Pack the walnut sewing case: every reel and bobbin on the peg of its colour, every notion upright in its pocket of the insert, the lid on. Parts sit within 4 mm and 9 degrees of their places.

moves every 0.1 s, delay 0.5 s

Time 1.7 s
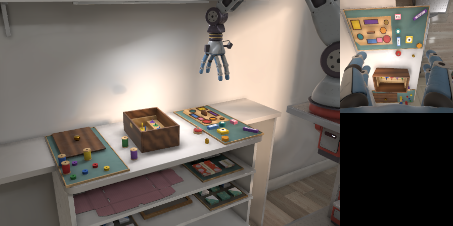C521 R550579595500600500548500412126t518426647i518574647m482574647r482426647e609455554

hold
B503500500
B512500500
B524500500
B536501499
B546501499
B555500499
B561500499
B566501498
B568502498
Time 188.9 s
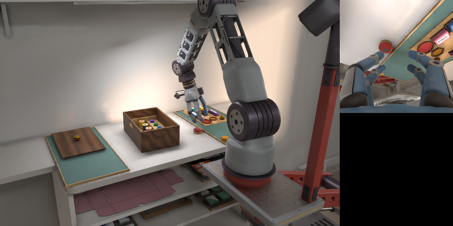C521 R536630585538592491527498596051t519466646i518533647m482534647r482466646e540501533

hold
hold
hold
hold
R500504500
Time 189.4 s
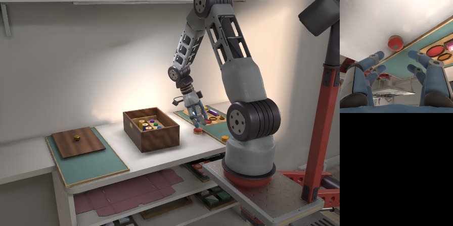C521 R536632582541591491519500598051t519466646i518533647m482534647r482466646e538501534

R500509500
R500513499
R500514500
R500512500
R500510500
R500507500
R500506500
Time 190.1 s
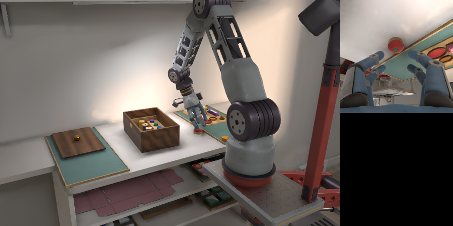C521 R536635582541591491519501598051t519466646i518534647m482534647r482466646e537503535

hold
hold
hold
hold
Rt500502500i500498500m500498500r500502500
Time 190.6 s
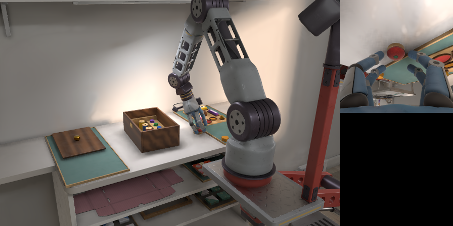C521 R536640582541591491520500598051t519466646i518534647m482534647r482466646e536506538

Rt500505500i500495500m500495500r500505500
hold
Rt500505500i500495500m500495500r500505500
Rt500505500i500495500m500494500r500505500
Rt500502499i500497499m500497499r500503499
Rt500505499i500491498m500491498r500508498
Rt500509497i500485496m500487496r500513496
R500499500t500512497i500483495m500484495r500515496
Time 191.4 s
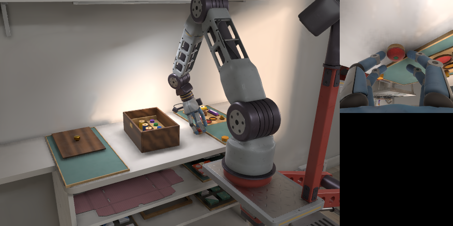C521 R536640582541591491520500598042t519471646i518529647m482530647r482471647e536506538

R500493500m500489497
R501486501
R503478505t500509498i500488497m500501501r500499501
R506474512500501500500t500507499i500491498m500506502r500495502
R512478525500503500500t500505499i500493499m500508503r500492503
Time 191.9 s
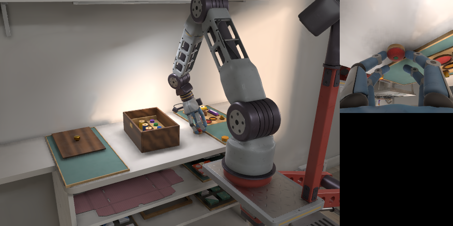C521 R536640582541591491519500598036t519473646i518525646m482518644r482481644e536506538

R518485536500504499500t500504499i500495499m500508502r500492502
R521493541500503499500t500503499i500496499m500506502r500493502
R520498540500502500500i500496499m500505501
R518503535500502500500i500497499r500497501
R514505528501502500500t500504499i500495499m500501500r500500501
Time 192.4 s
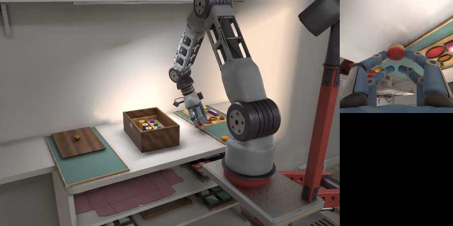C521 R538631585541591491520500598036t519474647i518526646m482514643r482486643e540502535

R509507518501502499500t500506499i500492498m500497499r500503499
R505507510i500490498m500495499r500505499
R502505504500500500500m500496499
R501502502t500505499i500492498m500499500r500501500
R500501501t500504499i500494499m500502501r500498500
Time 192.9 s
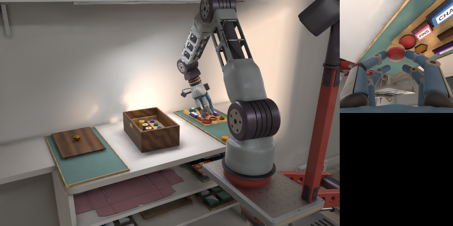C521 R548629605540591488526501597037t519474646i518527647m482522646r482478646e545509546

Rt500503499i500496499m500504501r500496501
Ri500497499m500504501r500496501
Rm500504501r500496501
Rt500502500
Rt500503499i500495499m500501500r500499500
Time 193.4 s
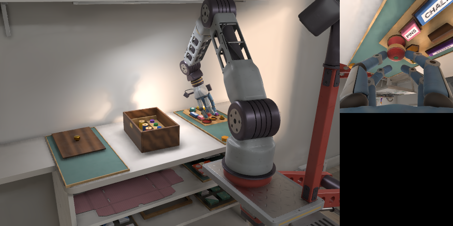C521 R550631609541591488527500596036t519474647i518526647m482518645r482482645e545511548

Rt500504499i500493499m500497499r500502499
Rt500505499r500503499
R500501500t500506499i500492499m500496499r500504499
R501506500i500492498
R501511500t500505499i500493498m500499500r500501500
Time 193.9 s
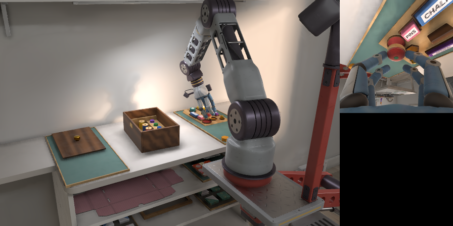C521 R550631609541591488527500596037t519473647i518527647m482523646r482477646e545511548

R501513500t500504499i500494499m500501501r500498501
R500512501t500503499i500495499m500503501r500497501
R500510500i500496499
R500507500t500502499i500496499m500503500r500497500
R500504500i500497499
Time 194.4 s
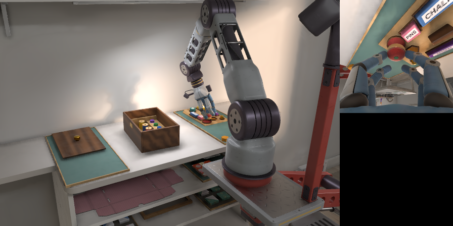C521 R550633609541591488527500596036t519474647i518526647m482519645r482481645e545512549

Rm500502500r500498500
Rt500505499i500493498m500498499r500503499
Rt500508498i500488497m500492498r500508498
Rt500507498i500490498m500493498r500507498
Rt500502499i500497499m500499500r500500501
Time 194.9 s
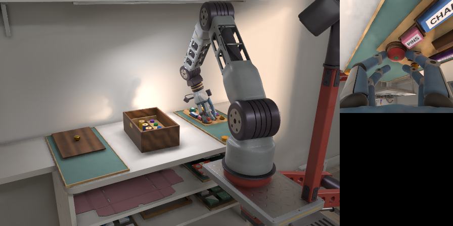C521 R550638609541591488527500596037t519473646i518527647m482522646r482477646e544514551

Rt500499500i500501500m500506501r500494501
Rt500499500r500493501
Rt500498500i500502500m500506501r500494500
hold
Rt500496500i500504500m500505500r500496500
Ri500504500m500505500r500495500
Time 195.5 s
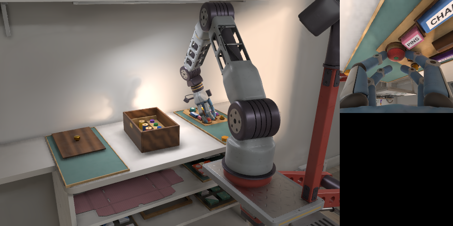C521 R550638609541591488527500596037t519473646i518526646m482518644r482481645e544514551

Rm500506501r500495501
Rm500505501r500496501
Rr500497501
hold
hold
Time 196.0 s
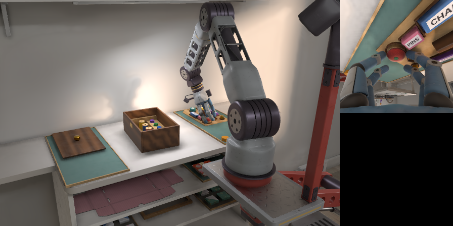C521 R550638609541591488527500596046t519469646i518531646m482527646r482472646e544514552

R500492500m500501500
R500483498
R503476488500502500500
R507476475500504500500
R512481460500505500500
R514488448500506500500
R516494440500507500500
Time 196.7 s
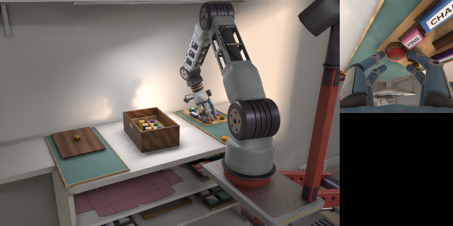C521 R550636609541591488527500596047t519468646i518532646m482531646r482469647e545513550

R517498439500507500500
R516502441499506500500
R515504445499506500500
R513507453499507500500
R510509463499507500500
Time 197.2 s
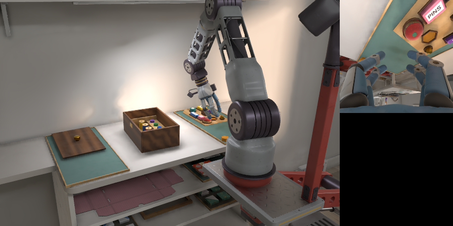C521 R555627591539591486534500594047t519468646i518532646m482532646r482469647e550499535

R506511477
R503510488499502500500
R501507495
R501504497500501500500
R500502499
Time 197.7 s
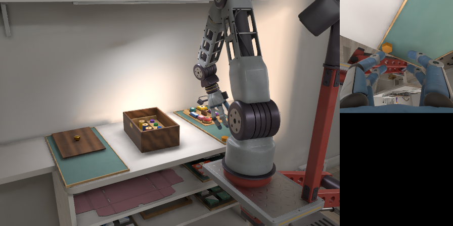C521 R563628563538591481545500589047t519468646i518532646m482532646r482468647e554492524

R500501500
hold
hold
hold
R500506500t500503500i500497500m500497500r500503500
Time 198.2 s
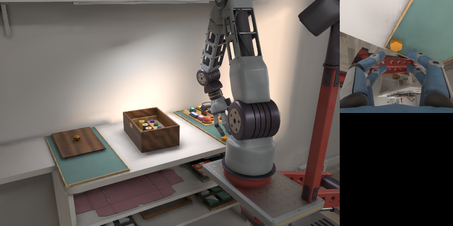C521 R565632557537591480548500588047t519468646i518532646m482532646r482468647e554493525

R500512501i500495499m500495499r500505499
R500514501t500512497i500482495m500481495r500519495
R500511501t500501500i500499500m500499500r500502500
R500509500t500505499i500494499m500494499r500506499
R500508500t500496502i500507503m500507503r500492503
hold
Rr500495501
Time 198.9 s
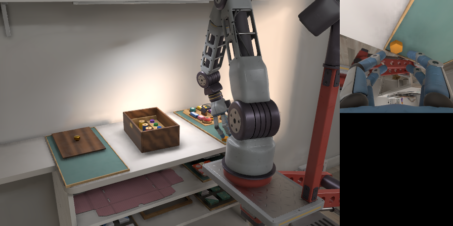C521 R564635558537591479548500588042t519471646i518529646m482529646r482472646e553495529

Rt500496501
Rm500501500
Rt500499501i500498500m500498500r500502500
Rt500503501i500495500m500494500r500505500
hold
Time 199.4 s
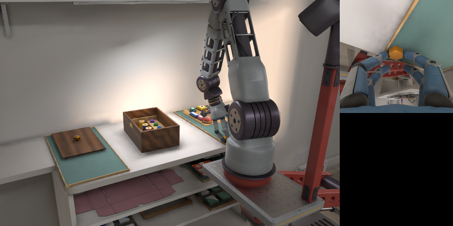C521 R564639558537591479548500588035t518475646i518527647m482526647r482474647e552496531

Rt500504501i500495500m500494500r500505500
Rt500505500i500495500m500496500r500505500
Rt500502499i500497499m500497499r500502499
Rt500507498i500491497m500491497r500508498
Rt500512496i500486495m500485495r500513496
R501500500t500514496i500484495m500484494r500515495
R501494500
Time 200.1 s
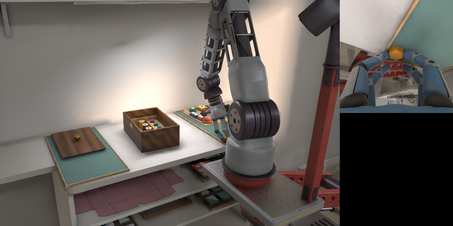C521 R564639558536591479548501588030t518477647i518522647m482521647r482478646e552496531

R500486502t500511497i500487496m500497499r500504499
R499479511500497500500t500506498i500492498m500505502r500495502
R498478523500493500500t500504499i500495499m500507503r500493503
R497482537500489501500t500504499m500507503r500493502
R496487549500487501500
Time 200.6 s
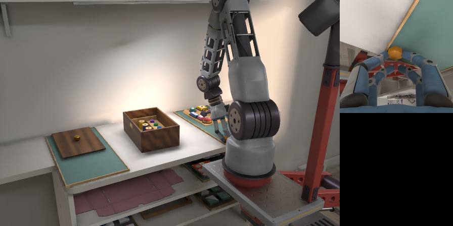C521 R564639558537591479548501588024t518479646i518519646m482506642r482492642e553496530

R496492556501487500500
R495496559501488500500
R495499559500489500500i500493498m500499500
R496500559500490500500t500506498i500492497m500498499r500502499
R496502556501490499500t500507498i500490497m500497499r500504499
